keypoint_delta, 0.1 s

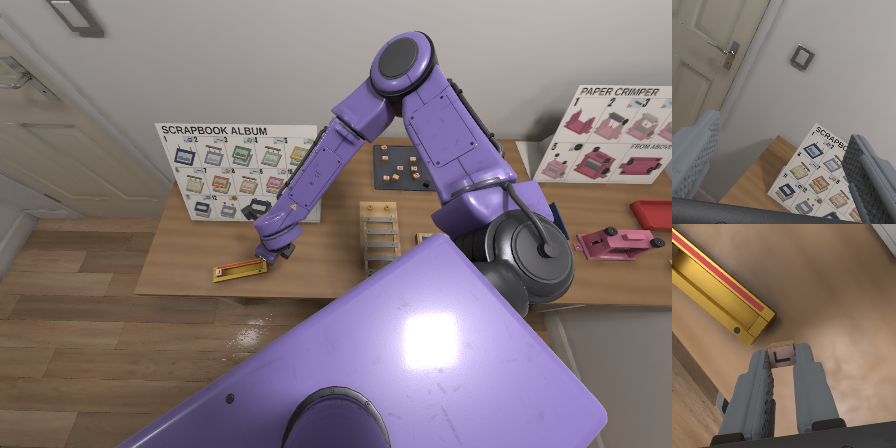R -170 639 221, -28 96 7, 48 7 88, 19. L -518 266 -63, -30 7 95, 90 -32 31, 94. Base. Head -33 64. Camera 1527, 0 90 43, 100 0 0

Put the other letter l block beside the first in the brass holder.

R435505490509500483481498483 L500500500500500500500500500 B500500500 E501500
